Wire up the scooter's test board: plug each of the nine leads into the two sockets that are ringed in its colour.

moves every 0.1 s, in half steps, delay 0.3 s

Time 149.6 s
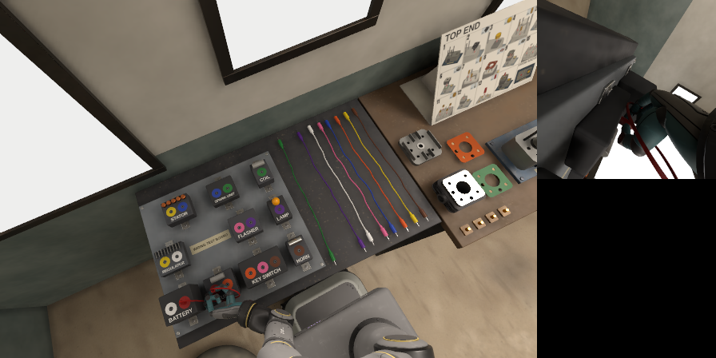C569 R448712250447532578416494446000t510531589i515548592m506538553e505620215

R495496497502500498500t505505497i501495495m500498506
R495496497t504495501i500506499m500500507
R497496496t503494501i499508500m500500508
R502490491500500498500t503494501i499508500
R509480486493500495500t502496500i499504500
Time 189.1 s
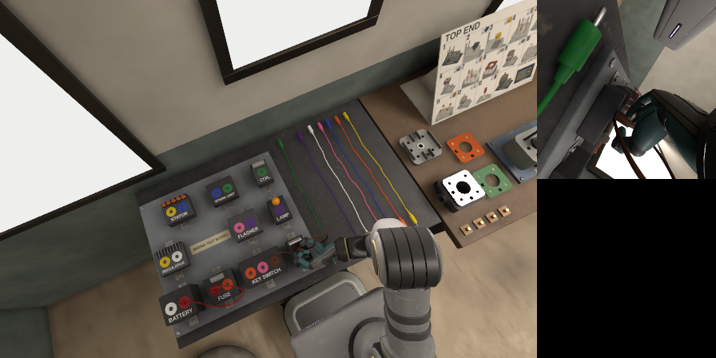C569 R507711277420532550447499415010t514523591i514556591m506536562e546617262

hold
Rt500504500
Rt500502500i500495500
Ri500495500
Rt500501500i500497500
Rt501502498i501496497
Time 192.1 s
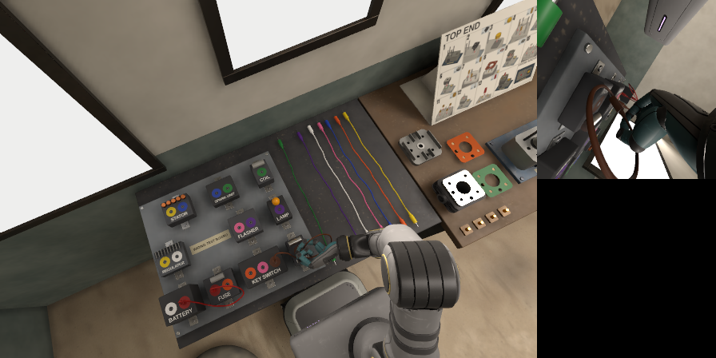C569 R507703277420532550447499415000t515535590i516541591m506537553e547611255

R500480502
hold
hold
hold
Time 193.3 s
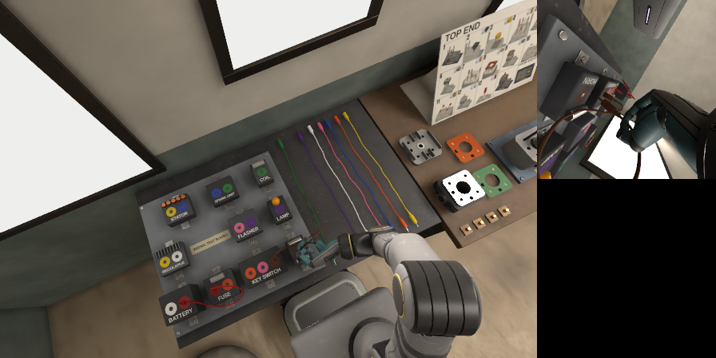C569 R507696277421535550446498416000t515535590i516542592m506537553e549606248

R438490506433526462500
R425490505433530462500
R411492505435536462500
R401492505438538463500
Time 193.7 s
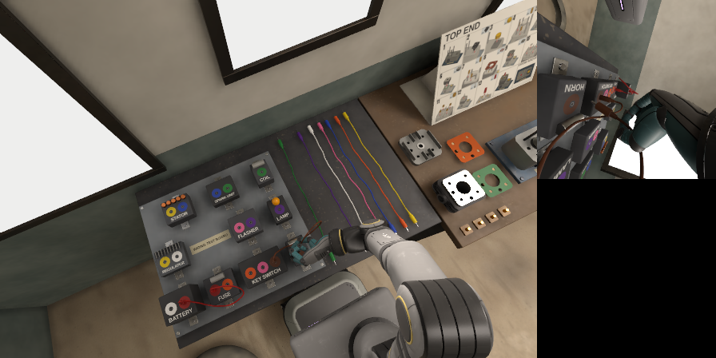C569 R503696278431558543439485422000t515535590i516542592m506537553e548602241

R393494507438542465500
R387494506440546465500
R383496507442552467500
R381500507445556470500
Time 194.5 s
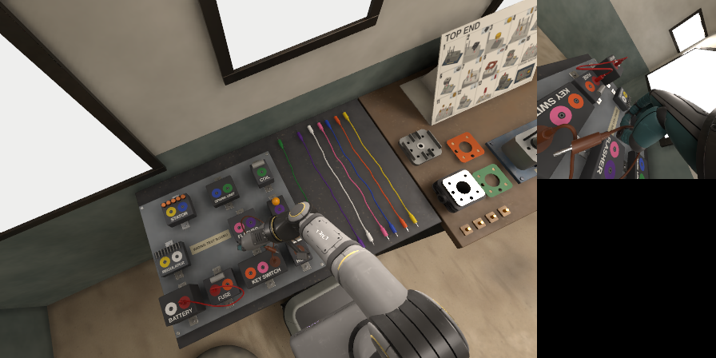C569 R473696278475597507406478473000t515535590i516542592m506537553e538603237

R420570508455566489500
R438584506458564492500
R456590505464556495500
R474588505473544497500
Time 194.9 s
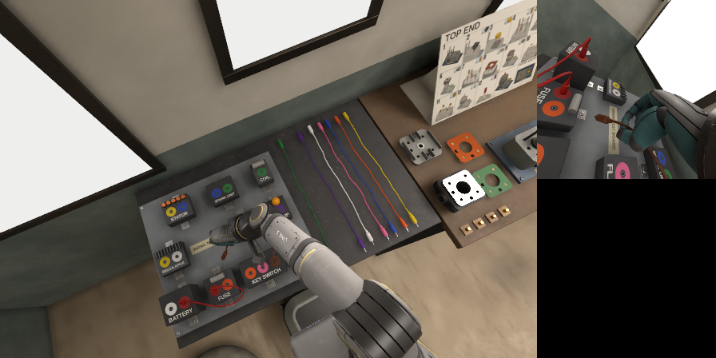C569 R455700278486598486401488512000t515535590i516542592m506537553e528608240

R489574504482530500500
R496558503
R500538502496508501500
R500522502
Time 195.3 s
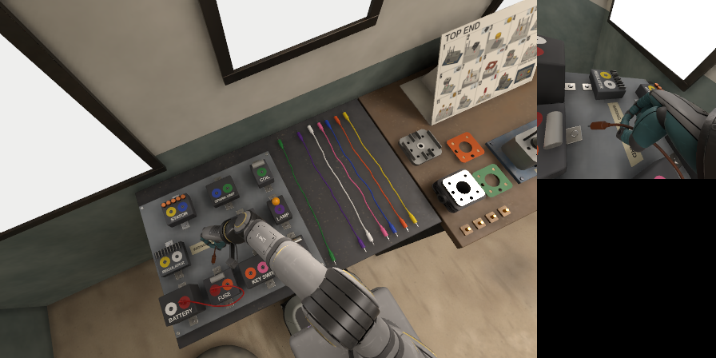C569 R446713279483594470410498544000t515535590i516542592m506537553e519616245

hold
R500504500
hold
hold
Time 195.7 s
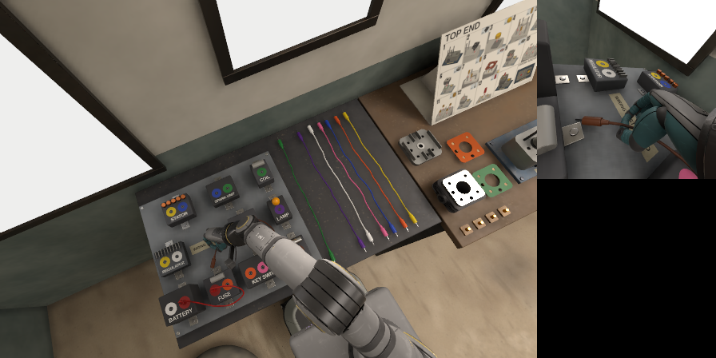C569 R445721279481593468413500550000t515535590i516542592m506537553e516621248

hold
R502500502
hold
hold
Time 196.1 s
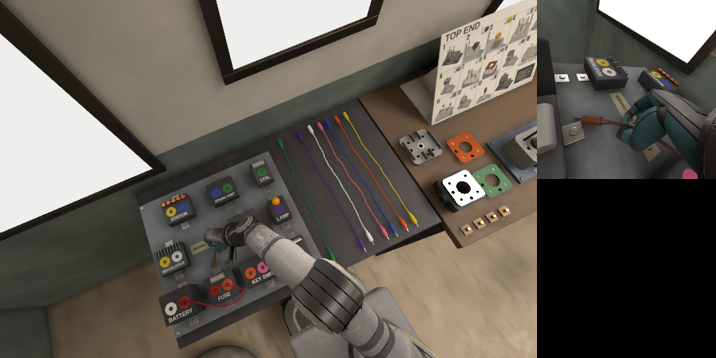C569 R445722279481593468413500550000t515535590i516542592m506537553e516621248

hold
hold
Rt504520484i505482482m500500501
Rt501506495i501495493m500500502
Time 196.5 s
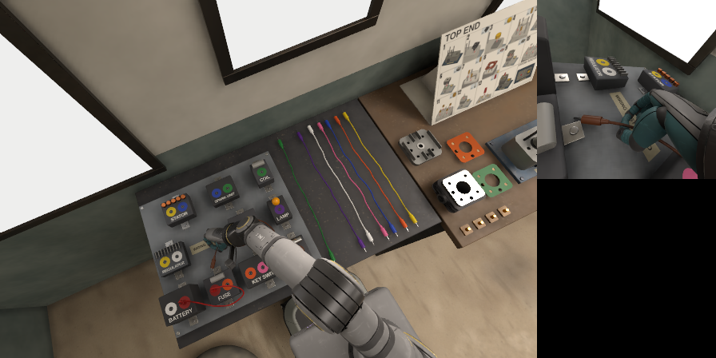C569 R445722279481593468413500550000t515535590i516542592m506537553e516621248

Rt500492500i499510499m499500505
Rt499488501i498514501m499499508
hold
Ri498507501m500500505
hold
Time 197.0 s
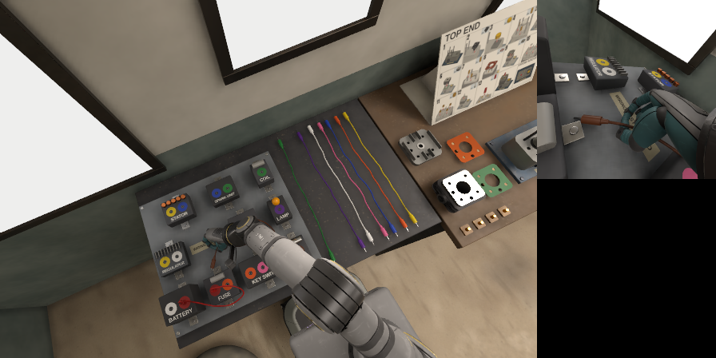C569 R445722279481593468413500550000t515535589i518543590m506537555e516621248

hold
R502496500
R502494500
R502484500
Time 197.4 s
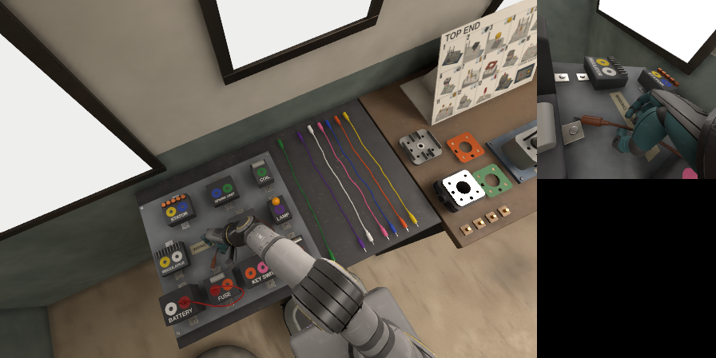C569 R445722279481593468413500550010t514524591i515556592m505537562e516621248

R500476502
R504464507
R509458516
R514444522
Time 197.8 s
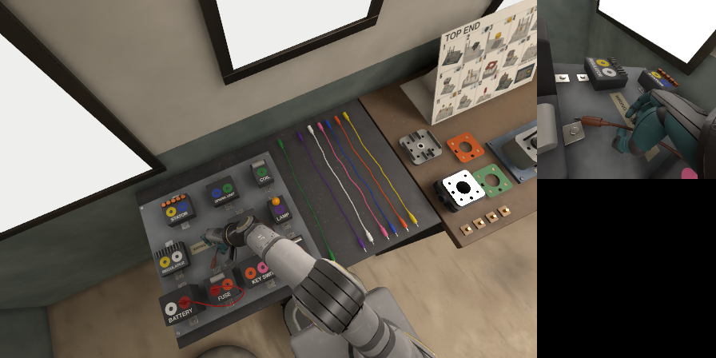C569 R445721279481593468413500550010t514523591i515556592m505537563e517620248

R517430525
R514436522
hold
hold
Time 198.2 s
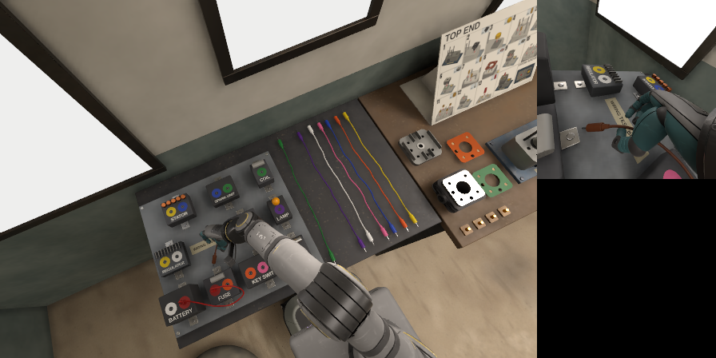C569 R446715280481593468413500550010t514523591i515556592m505537563e519617246

hold
hold
hold
hold
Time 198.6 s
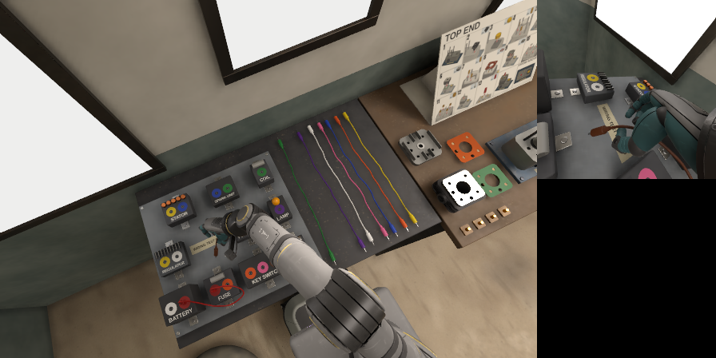C569 R448707283481593468413500550010t514523591i515556592m505537563e521614244

hold
hold
hold
R500514498
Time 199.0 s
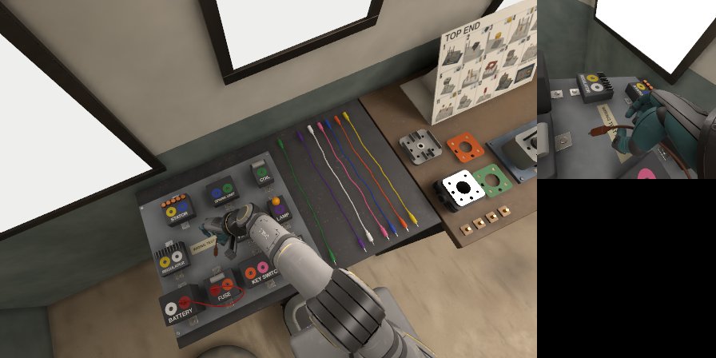C569 R448707283481593468413500550010t514523591i515556592m505537563e521614244

R497528496
R495540495
R495542495
R497536496
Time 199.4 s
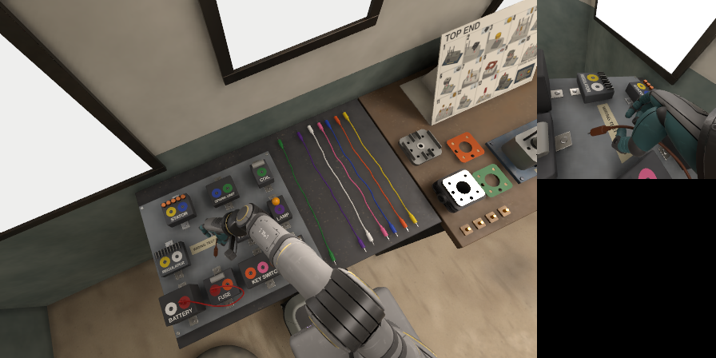C569 R448708283481593468413500550010t514523591i515556592m505537563e521614244

R500526498t500497500i500502500
Rt499492500i499508500
Rt498487501i498513500
Rt499484506i498517506
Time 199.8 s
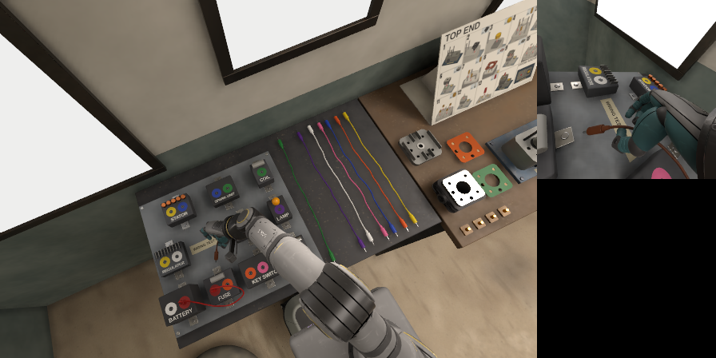C569 R447715282481593468413500550010t514523591i515556592m505537563e519617246

Rt499485509i499515509
Ri500510508
hold
Rt500498501
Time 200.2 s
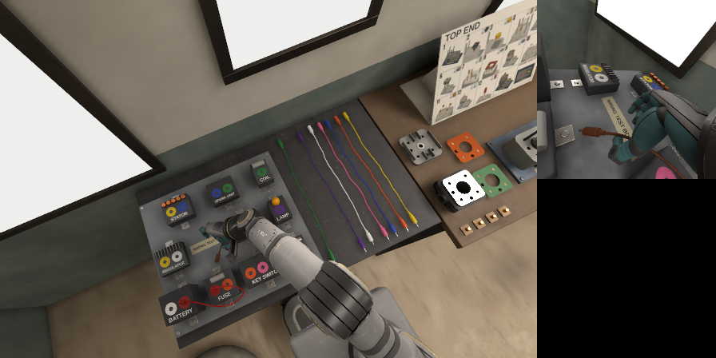C569 R447716282481593468413500550032t513509594i513571595m505537563e518618247

R502498500t500499501
R505492497
R509484496
R511472496
R509462496
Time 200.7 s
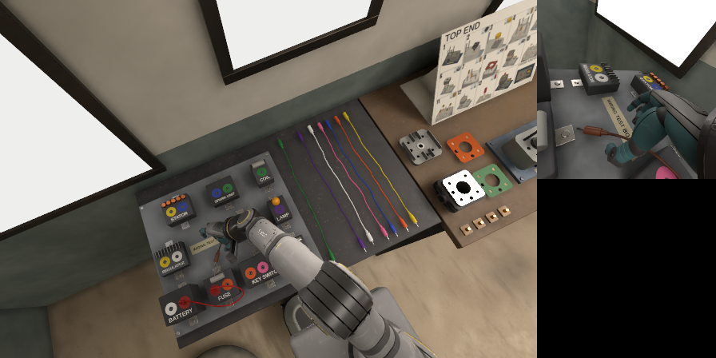C569 R447716282481593468413500550044t513501600i513578601m505537563e518618247

R504456499
R500454502
R498466502
R498480502
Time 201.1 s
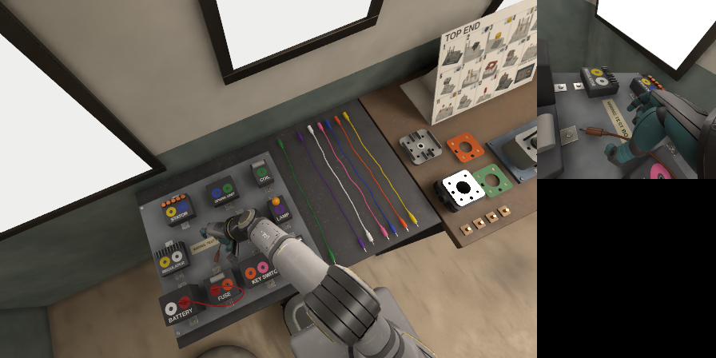C569 R448712281481593468413499550044t512501601i513578601m505537563e520616245

hold
hold
hold
hold
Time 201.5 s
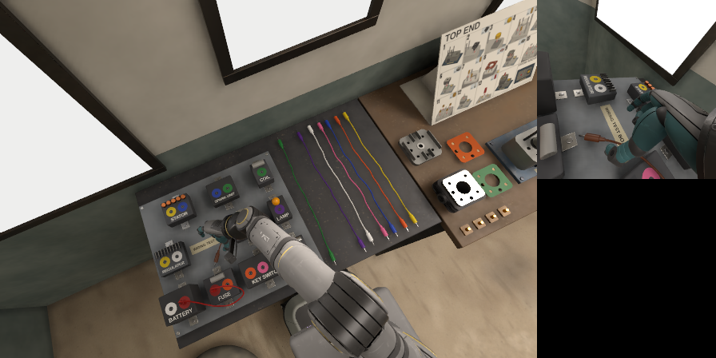C569 R448707281481593468413500550044t512501601i513578601m505537563e522613243

hold
R494502501500494500500t500504495i500494494
R484506501500486500500t500511490i500489490
R461516500500472500500t500511490i500489491
R438524498500458500500t501510494i501490495
R424528497500450500500t501508498i501491499
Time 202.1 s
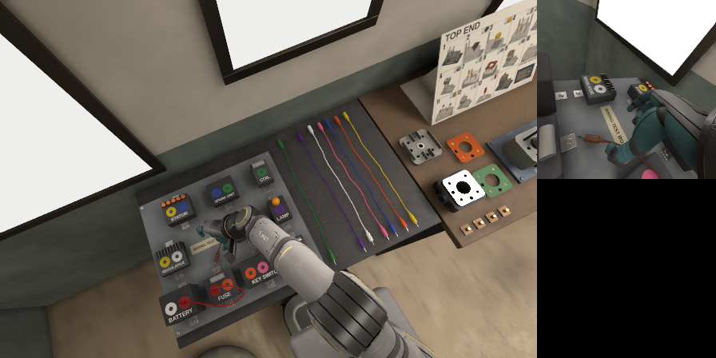C569 R447706281481593467413500549039t513503599i513574599m505537563e521613243

R422530497500448500500t502511500i502489500
R438526496500456500500t501510500i500495500
R458520496500468500500t501506500i500497500
R479510498t500500498i501494497m500500499
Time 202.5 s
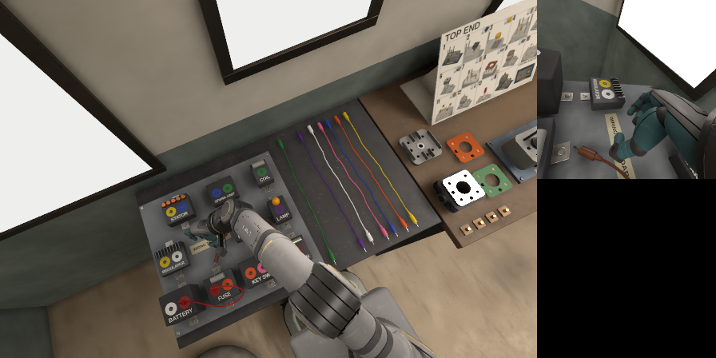C569 R438710281489593464404500528020t513516591i514561592m505537563e515621246

Rt499495500i500498500m500499500
Rt500500499m500499500
Rt500502500i500500501m500500501
Rt501511496i502490495m500500498
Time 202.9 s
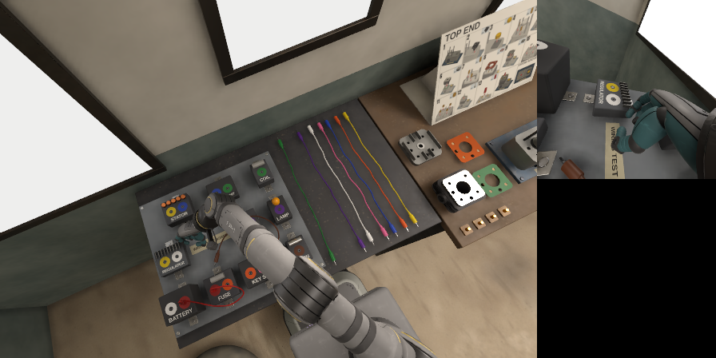C569 R431713280496593463401500511010t514522590i515554591m505537562e509632250

R502500500500500500500t500501500i500501500m500501500
Rt500500501i499503501
hold
R502498502
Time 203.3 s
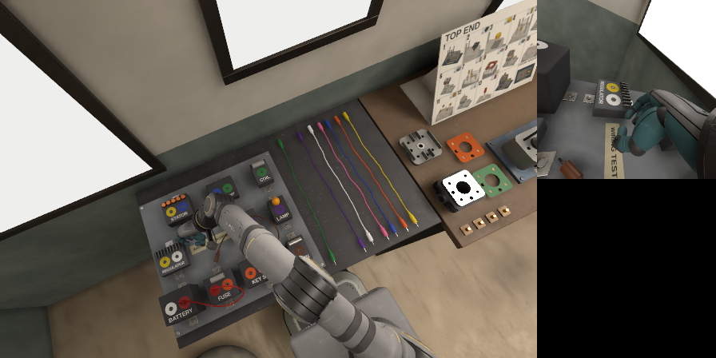C569 R431713280496593463401500511004t514526589i516550589m505536562e508633250

hold
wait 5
R512500500500502500500
R526502497500506500500
R552506494500510500500
